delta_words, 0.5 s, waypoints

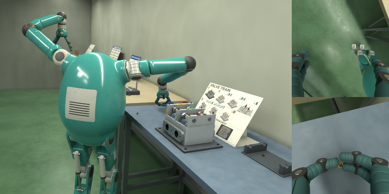R 171 512 1826, 14 89 44, 98 -20 9, 2, tips 0 -11 130, 12 6 130, -12 10 131. L -635 144 1934, 0 100 0, 98 0 -21, 126, tips 0 75 145, 12 -74 147, -12 -74 147. Base. Camera 1400, 2 24 97, 100 -7 0

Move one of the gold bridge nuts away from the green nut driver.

R left 32 down 18 away 10 ccw 6 close 2t500502499i500500500m500498500 L down 1 tipaway 0 B500500500
